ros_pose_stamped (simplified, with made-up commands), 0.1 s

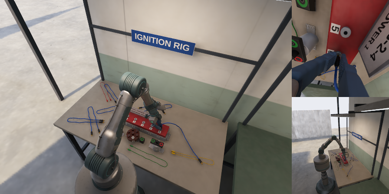R 453 -306 113, -9 -37 -93, 93 -37 6, 12. Base. Camera -274 -226 1179, 70 4 -71, 7 -100 2
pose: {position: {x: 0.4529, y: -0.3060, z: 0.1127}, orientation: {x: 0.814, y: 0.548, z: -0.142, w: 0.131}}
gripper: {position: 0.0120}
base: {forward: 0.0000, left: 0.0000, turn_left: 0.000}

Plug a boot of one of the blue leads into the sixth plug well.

pose: {position: {x: 0.4527, y: -0.3065, z: 0.1025}, orientation: {x: 0.814, y: 0.548, z: -0.142, w: 0.131}}
gripper: {position: 0.0000}
